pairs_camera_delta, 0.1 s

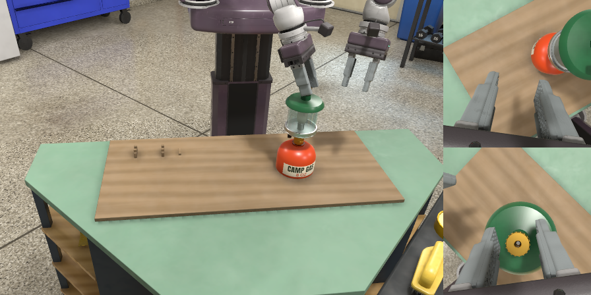R 221 -154 1024, 35 87 35, -47 48 -74, 42. L 343 -161 1035, -22 94 26, -85 -32 42, 42. Base. Camera 711, 3 -83 -56

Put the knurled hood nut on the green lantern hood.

R: position x=-1 y=-3 z=-1 rotation rx=-0.2 ry=+0.0 rz=+0.0 grip=+2 | L: position x=+0 y=+0 z=+0 | base forward=+0 left=+0 turn_left=+0.0
